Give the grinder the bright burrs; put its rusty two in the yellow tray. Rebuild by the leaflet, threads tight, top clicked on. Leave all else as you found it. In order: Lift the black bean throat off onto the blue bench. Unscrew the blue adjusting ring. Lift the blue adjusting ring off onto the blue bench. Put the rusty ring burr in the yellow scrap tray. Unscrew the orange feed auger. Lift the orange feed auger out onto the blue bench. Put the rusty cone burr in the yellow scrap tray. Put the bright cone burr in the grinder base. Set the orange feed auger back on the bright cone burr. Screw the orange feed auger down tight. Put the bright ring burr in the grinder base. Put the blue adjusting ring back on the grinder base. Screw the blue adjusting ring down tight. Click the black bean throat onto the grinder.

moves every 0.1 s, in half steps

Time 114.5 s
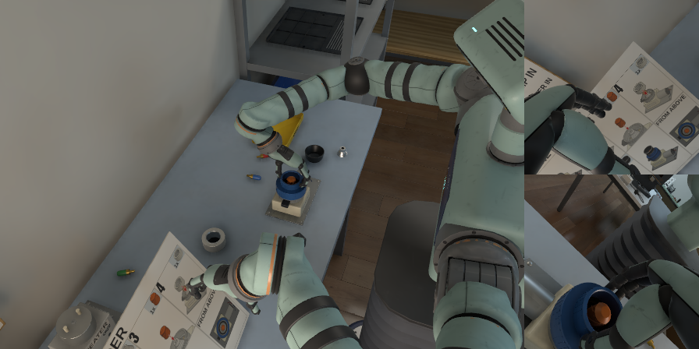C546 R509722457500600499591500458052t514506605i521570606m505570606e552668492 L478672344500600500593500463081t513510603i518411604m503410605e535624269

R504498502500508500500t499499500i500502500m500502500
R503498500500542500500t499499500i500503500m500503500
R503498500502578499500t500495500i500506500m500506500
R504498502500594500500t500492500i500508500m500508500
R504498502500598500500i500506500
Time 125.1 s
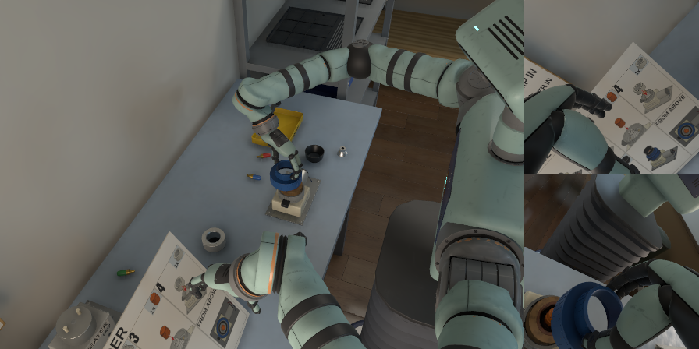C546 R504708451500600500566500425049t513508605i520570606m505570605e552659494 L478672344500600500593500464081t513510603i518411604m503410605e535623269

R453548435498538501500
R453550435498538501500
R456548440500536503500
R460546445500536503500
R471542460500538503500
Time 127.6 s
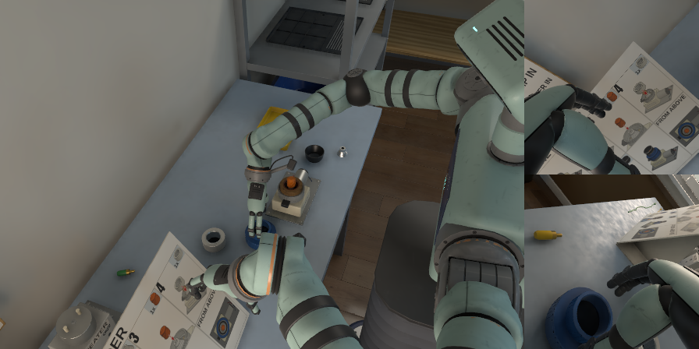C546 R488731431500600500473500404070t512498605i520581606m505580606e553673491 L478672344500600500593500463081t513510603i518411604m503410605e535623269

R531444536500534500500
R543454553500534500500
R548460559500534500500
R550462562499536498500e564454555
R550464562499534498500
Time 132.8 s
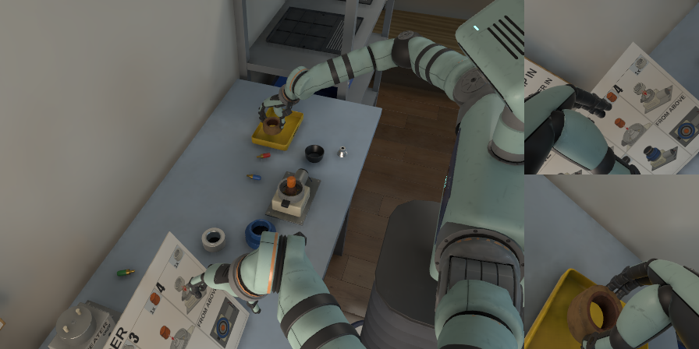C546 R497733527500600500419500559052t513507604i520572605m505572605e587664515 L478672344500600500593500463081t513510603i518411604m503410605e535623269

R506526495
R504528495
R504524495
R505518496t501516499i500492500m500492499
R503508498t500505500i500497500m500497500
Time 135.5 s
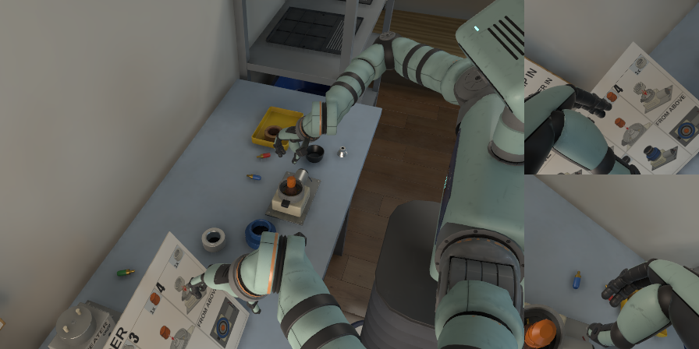C546 R508713468500600500428500569031t513518604i520561605m505562605e573662510 L478672344500600500593500464081t513510603i518411604m503410605e535623269

R512486425499504498500
R510510449500504500500t500499500i500501500
R507532473500506500500
R505540489499506498500
R503538498499504498500t500503500i500498500m500498500
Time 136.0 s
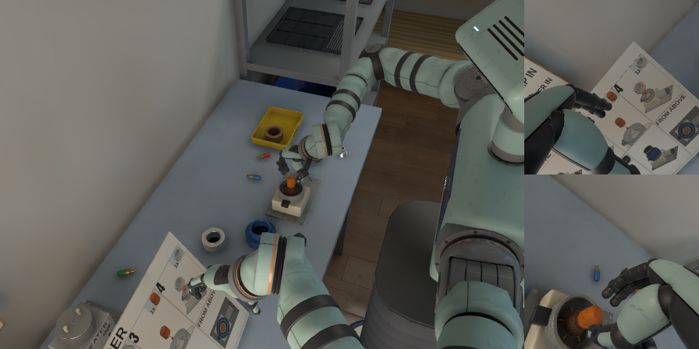C546 R509720458501600500432500573033t513517604i520562605m505562605e564666504 L478672344500600500593500463081t513510603i518411604m503410605e535623269

R503530500500504500500t500505500i500496500m500496500
R503522500i500496500m500496500
Rt500504500i500496500m500496500
R503500500t500503500i500496500m500496500
Rt500503500i500496500m500496500
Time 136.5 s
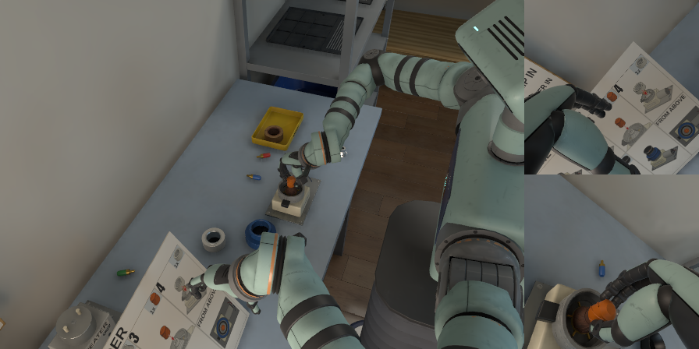C546 R509724458501600500433500574021t513523604i520556605m505556605e565669503 L478672344500600500593500463081t513510603i518411604m503410605e535623269

R503498500500498500500t500503500i500496500m500496500
Rt500503500i500496500m500496500
Rt500504500i500501500m500495500
Rt500504499i499497499m500498499
Rt501516494i499491497m500493496
Rt502522491i498488496m500491495
Rt502520492
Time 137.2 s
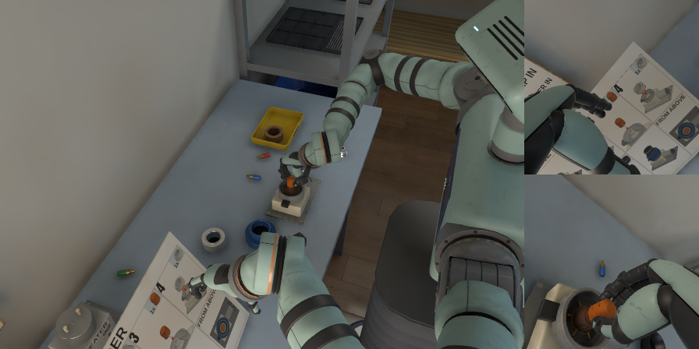C546 R509724458501600500432500573013t513527604i520553605m505553605e565669503 L478672344500600500593500463081t513510603i518411604m503410605e535623269

R501496502498492501500t502520492i498488496m499490496
R501496502498454501500
R501498502500412500500m500490496e562480544
R504498502500394500500t502523490i498488496m500489495
R504496502498390501500t503526488i498487495m500488494
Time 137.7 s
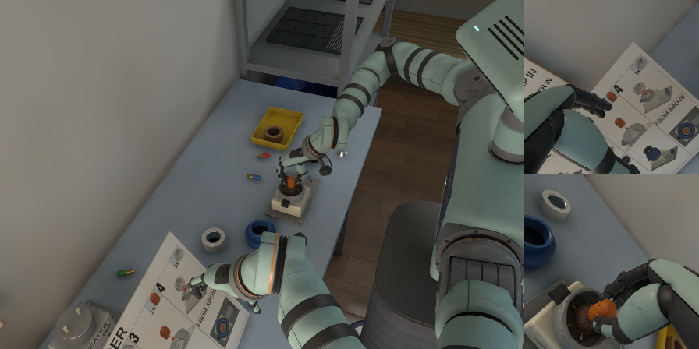C546 R509724458501600500401501517012t513527604i520553605m504552605e575665510 L478672344500600500593500463081t513510603i518411604m503410605e535623269

R503498500497388500500t503528486i497485494m500486493
R504498499499390498500t503528487e520438517
R504498499498402501500e495432506
R503498500498414501500t504527487
R501498502500418500500e484498495
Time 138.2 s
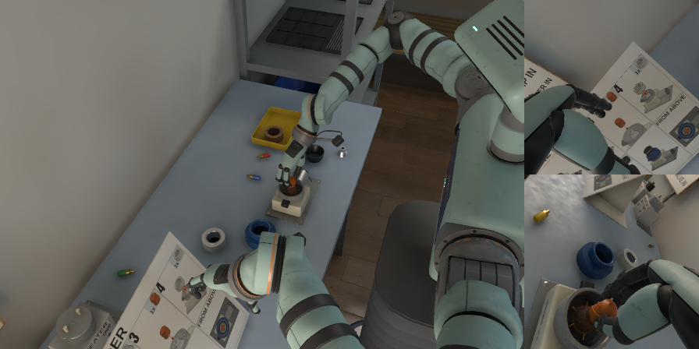C546 R509724458501600501423501436012t511528603i520553605m505553605e579650514 L478672344500600500593500464081t513510603i518411604m503410605e535623269

R501498502500410500500e486544491
R503496500497398500500
R503496498497392500500
R503496498497392500500
R503496498500392500500
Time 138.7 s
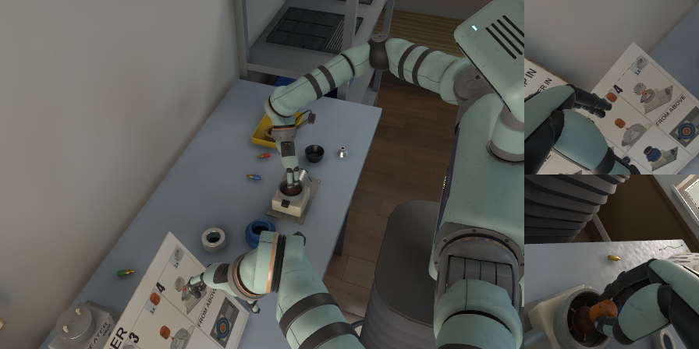C546 R509724458500600499507499400012t511528603i520553605m505553605e569661508 L478672344500600500593500464081t513510603i518411604m503410605e535623269

R503496498502392499500t506527487m499484492
R505496496502392499500e421496439
R505496496503390500500
R503496498503390500500t505529487i498486495m502488494
R504496499503392500500
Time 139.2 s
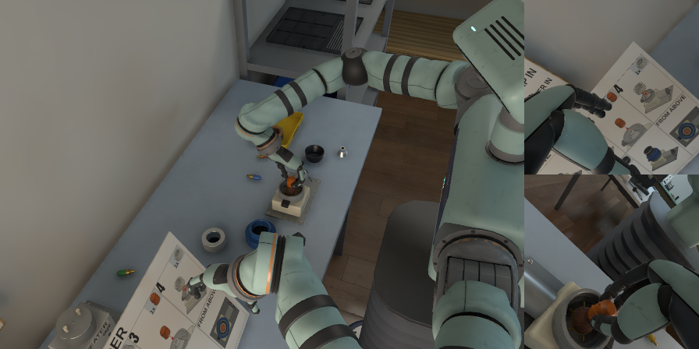C546 R509724458500600499590499456012t515527604i519552605m503550604e551661492 L477672344500600500593500464081t513510603i518411604m503410605e535624269

R506496501503392500500e459484453
R506496501503406500500t501520492i498490496m500493496
R505496504503448500500t499505499i499497499m499498499
Rt499499500i499500500m499501500
Rt498499500i500501500m499502500
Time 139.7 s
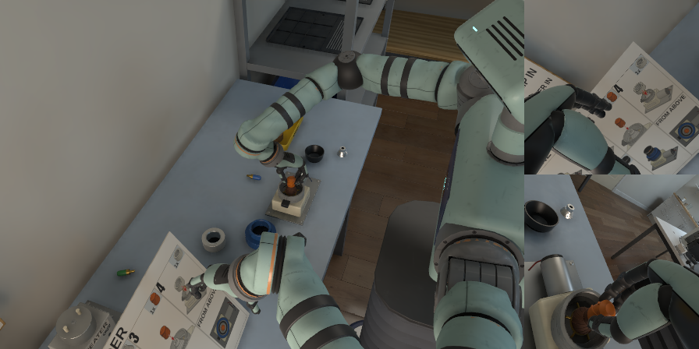C546 R509724457500600500598500519014t516525605i520553605m504551604e545659486 L478672344500600500593500463081t513510603i518411604m503410605e535623269

R504496502500514500500t499499500i500502500m500502500
R503498500500556500500t499499500i500503500m500503500
R503498500501592502500t499494499i500507500m500507500
R502498503500606500500t498492499i500507500m501508500
R504498505500610500500m501507501
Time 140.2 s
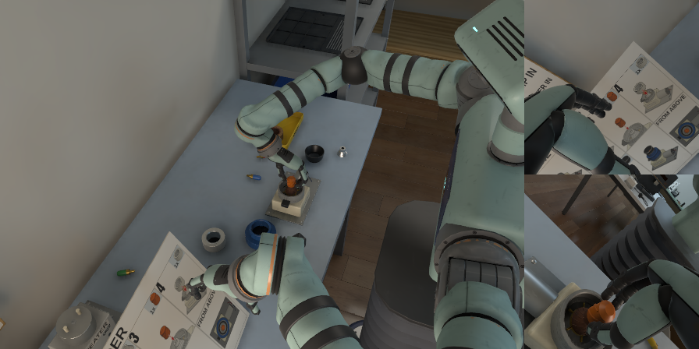C546 R509724458500600501588500452030t514517604i520561605m504559604e549659491 L478672344500600500593500463081t513510603i518411604m503410605e535623269

R504498502500610500500t498497500m502504501
R503496500498610501500t499500501e565502559
R503496500498608501500m501501500
R504498502498610501500
R502498503498610501500e575482549
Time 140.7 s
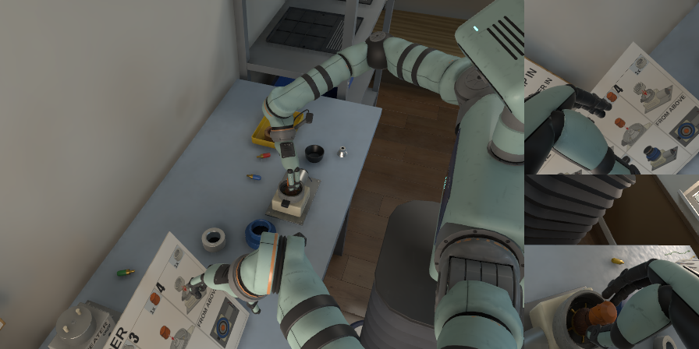C546 R509724458501600501503501400033t513516605i520562605m505562605e567659507 L478672344500600500593500463081t513510603i518411604m503410605e535623269

R502498503500608503500
R501496502501604502500
R502496499500600503500
R505496496498590504500
R505496494497580502500e523514508
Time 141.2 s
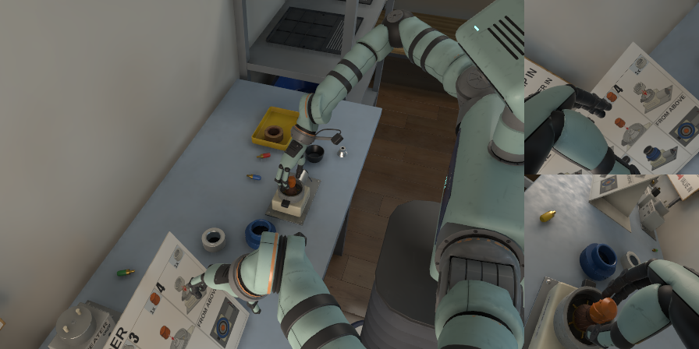C546 R509724458501600501426502432033t513516605i520562605m505562605e578649514 L478672344500600500593500463081t513510603i518411604m503410605e535623269

R504496495498580501500e530562508
R503496500501594502500
R501496502501606504500t500505500i500497500m500496500
R498496501501608504500t500506500i500496500m500495500
R499496498502610503500t500506500i500496500m500495500
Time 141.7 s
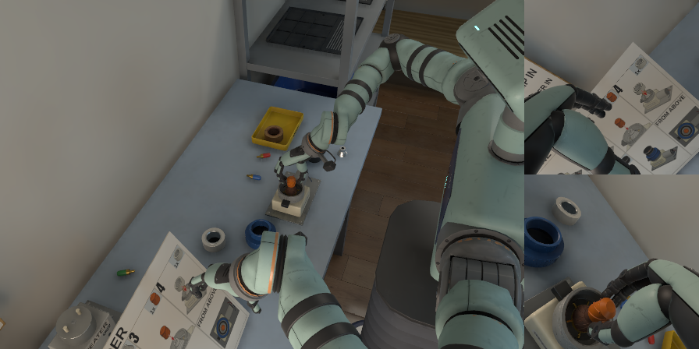C546 R509724458501600499401501516027t513520605i520560605m505559605e578664512 L478671344500600500593500463081t513510603i518411604m503410605e535623269

R500496497503610500500t500505500i500496500m500495500
R500494497503594500500t500505500i500496500m500495500e429522453
R500496497504552502500t500505500i500496500m500495500
R502496499t500501500i500496500m500495500
Ri500495500m500501500
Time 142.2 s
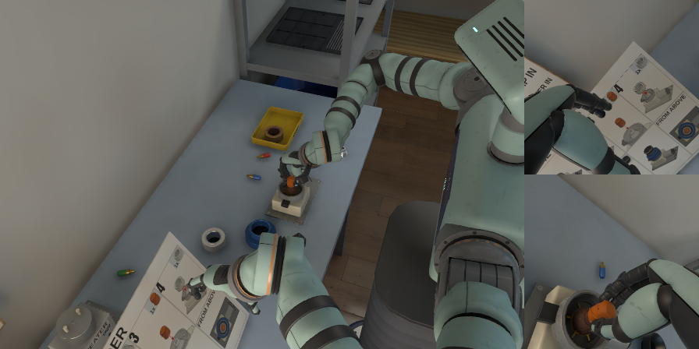C546 R509724458499600500432500573017t512524605i520554605m506553606e566670503 L478672344500600500593500463081t513510603i518411604m503410605e535623269

Rt501504499i500499500m500498499
R504498499502486499500t502516495i499495498m499493497
R504498499500446497500t502521493i499492497m499490496
R503498500499408498500t501517495i499493498m500492497
R504498502498392501500t501516495i499493498m500492497e573466546
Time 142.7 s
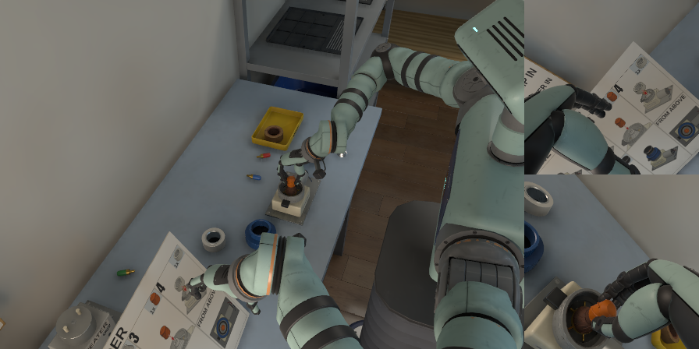C546 R509724458501600500406501533014t513527605i520553605m505553605e573668508 L478672344500600500593500463081t513510603i518411604m503410605e535623269

R504498502498390501500t501517494m500491496
R503498500499390498500t501518494i499492497m500490496
R503498500499394498500
R503498500497404500500t501516494e491436504
R503498500497412500500
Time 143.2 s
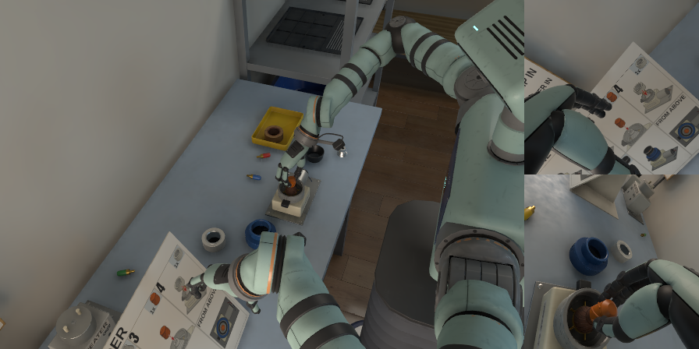C546 R509724458501600501416502446013t511527604i521553605m505554606e580653514 L478672344500600500593500464081t513510603i518411604m503410605e535623269

R501498502498412501500t503516495i498493498e485512493
R501498502498402501500
R503496500497392500500
R503496498499390498500
R503498498499390498500
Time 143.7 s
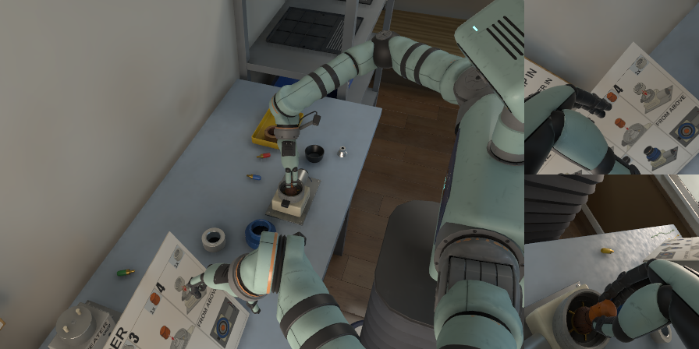C546 R509724458500600500505500400013t512527605i520553605m505553606e571660509 L478672344500600500593500464081t513510603i518411604m503410605e535623269

R503496498499392498500
R503496498500392500500
R504496499503392500500t502517494m499491496
R504496499503390500500
R504498499503390500500e442488441
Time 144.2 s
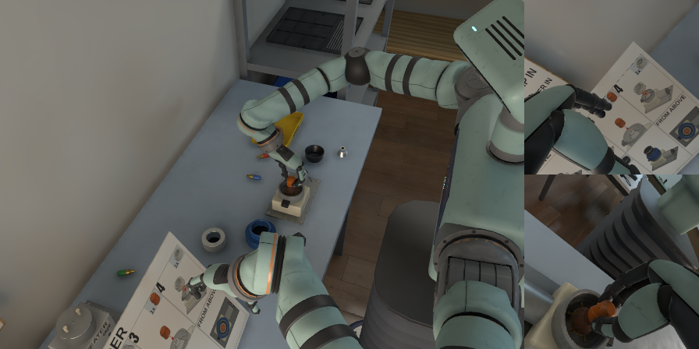C546 R509724458500600499589500454013t513526605i520552605m504552605e553662494 L478672344500600500593500463081t513510603i518411604m503410605e535623269

R504496499503392500500
R504496499503392500500t501517494i499494498m500493497e461484457
R504496499502420499500t500508498i500497499m500497499
R504496502502466499500t499500500i499500500m500501500
R504496502t499499500i500501500
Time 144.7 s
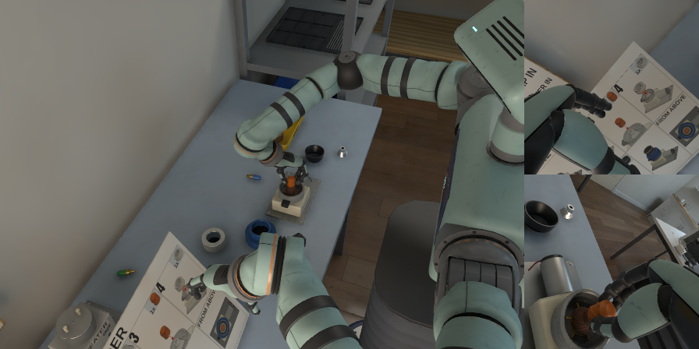C546 R509724458501600499598499519016t514524605i520553605m504552605e545659486 L478672344500600500593500463081t513510603i518411604m503410605e535623269

Rt499499500i500501500m500502500
R503498500501530502500t499498500i500502500m500502500
R503498500501574502500t499497500i500503500m500504500
R504498502500600500500t499491499i500509500m500508500
R502498503500608500500t500494499i500507500m501507500
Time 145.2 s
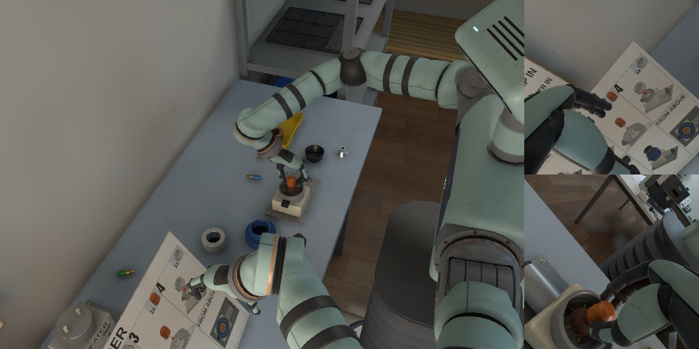C546 R509724457500600500593500463028t513518605i520559605m504559605e548659490 L478672344500600500593500463081t513510603i518411604m503410605e535623269

R502498503500610500500m501505500
R504498502500610500500
R504496502498610501500
R504496502498610501500e574496557
R503498500498608501500
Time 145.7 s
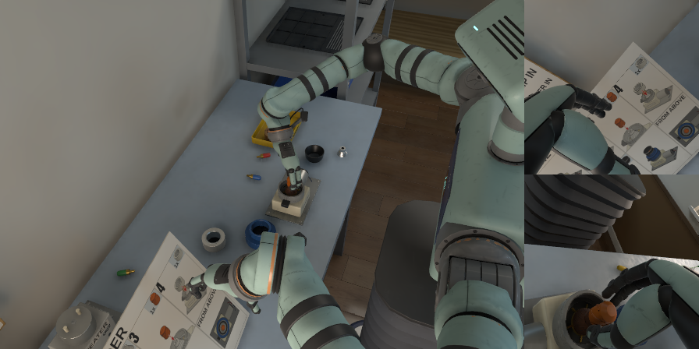C546 R509724458501600501525501403033t513516604i520562605m505562605e565660505 L478672344500600500593500463081t513510603i518411604m503410605e535623269

R503498500500608503500
R501498502500606503500
R504498502500604503500
R503496500500598503500
R505494496498586501500
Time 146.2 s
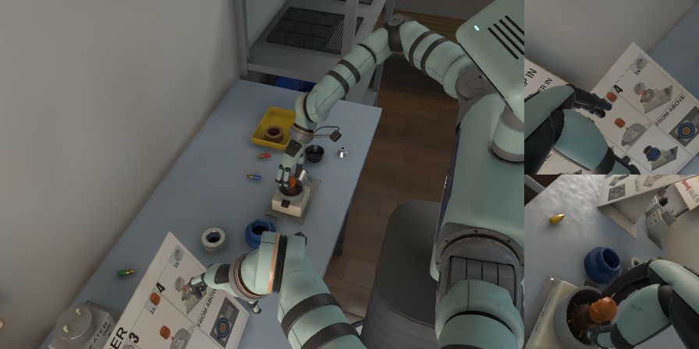C546 R509724458501600501427502432033t513516604i520562605m505562605e578652514 L478672344500600500593500463081t513510603i518411604m503410605e535623269

R505496494498580501500e522524506
R502498496500588503500e524568502
R500496500500600503500t500501500m500499500
R501494502501608504500t500505500i500496500m500495500
R500496500502610503500
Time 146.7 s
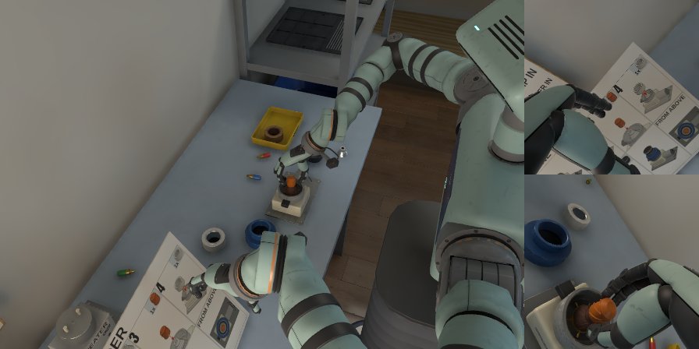C546 R509724458501600499400501506031t513517604i520561605m505560605e580664513 L478671344500600500593500463081t513510603i518411604m503410605e535623269

R499496498503610500500t500504500i500496500m500495500
R500496497503608500500t500504500i500496500m500495500
R502496499504574502500i500496500m500495500
R503496498506530501500t500503500i500496500m500495500
Rt500503500i500496500m500495500
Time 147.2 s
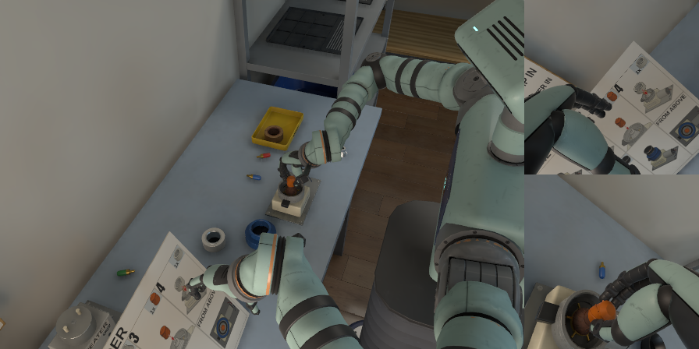C546 R509724458500600500432500573018t513523604i520554605m505553606e566672503 L478672344500600500593500463081t513510603i518411604m503410605e535623269

Rt500504500i500496500m500500499
Rt499500500i500499500m500498499
Rt500506498i499497499m500495498
R503498500499496498500t500510497i499495498m500492497
R503498500499466498500e524492520
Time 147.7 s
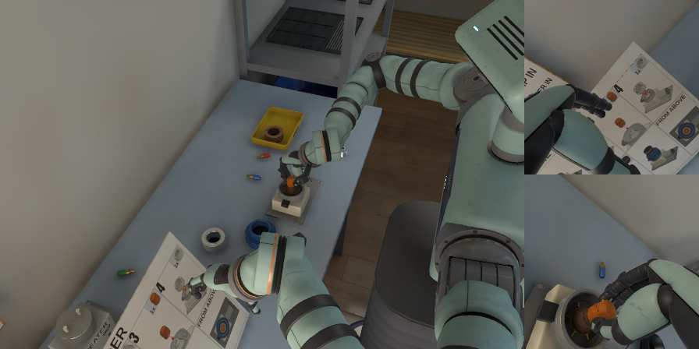C546 R509724458500600500431500572015t513525604i520554605m506552605e566671503 L478672344500600500593500463081t513510603i518411604m503410605e535623269

R503498500500424500500t501510497i499494498
R504498499498398501500t501511497
R504496499498390501500t501513496i499493498m499492497
R504498499499390498500t501514496m499491497
R504498499499390498500i499492498
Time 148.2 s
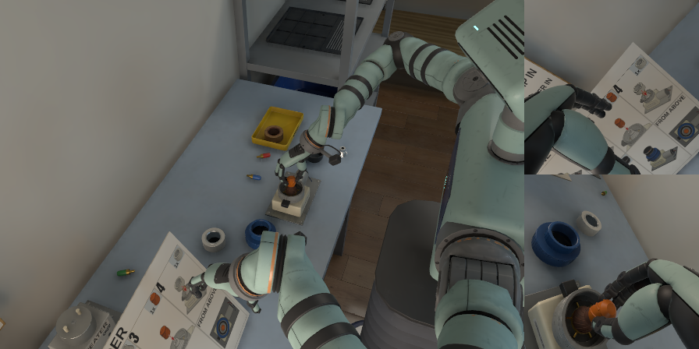C546 R509724458502600501402502481014t513527604i520553605m505552606e581663513 L478672344500600500593500463081t513510603i518411604m503410605e535623269

R504498499497396500500e504434512
R503498500497406502500m500490496
R502498503498410501500
R502498503500404500500
R503498500499396498500
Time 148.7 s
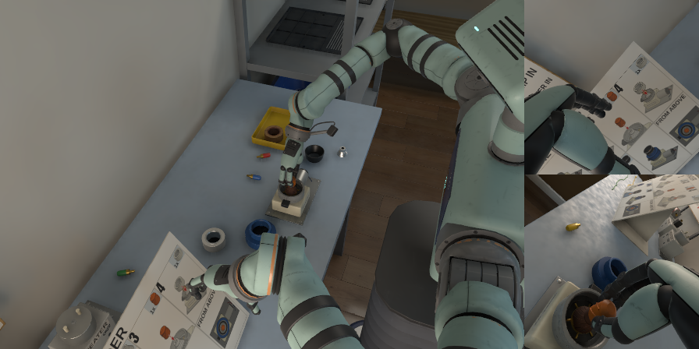C546 R509724458500600502457502410013t513527604i520553605m504552606e578654513 L478672344500600500593500464081t513510603i518411604m503410605e535623269

R504498499497390500500
R504496499497390500500
R504496499499392498500
R503496498502392499500
R503496498502392499500
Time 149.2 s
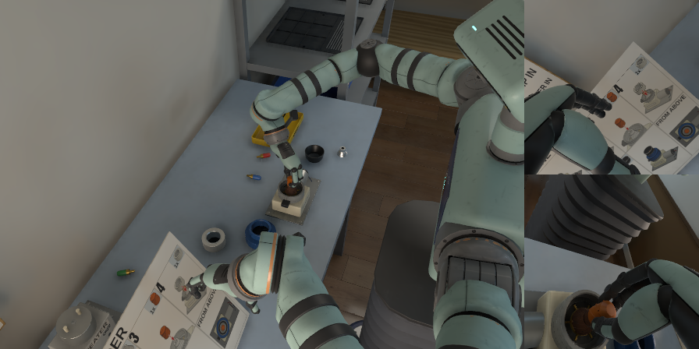C546 R509724458500600499556500417013t513525604i520552605m504551605e561661502 L478672344500600500593500464081t513510603i518411604m503410605e535623269

R504498499502392499500
R504498499503390500500
R503496500503390500500
R503496500503392500500t501515495m501494497
R503496500503406500500t500510497i499496499m500496498
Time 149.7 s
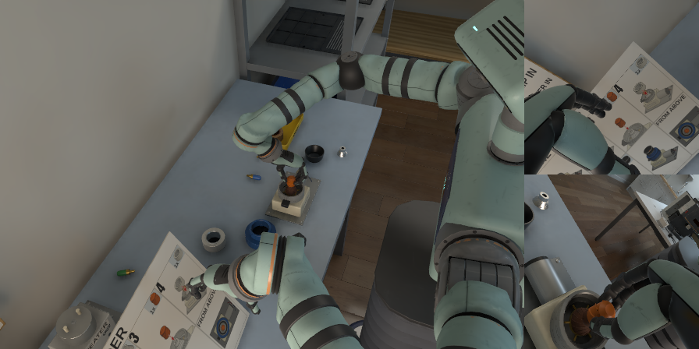C546 R509723458500600499600500496013t514525604i520552605m505550605e547661488 L478672344500600500593500463081t513510603i518411604m503410605e535623269

R503496500502448499500t500502500i500499500m500499500
Rt499499500i500501500m499500500
Rt499498500m500501500
R504498502501514502500t499498500i500502500m500502500
R504498502501556502500t499498500i500502500m500503500
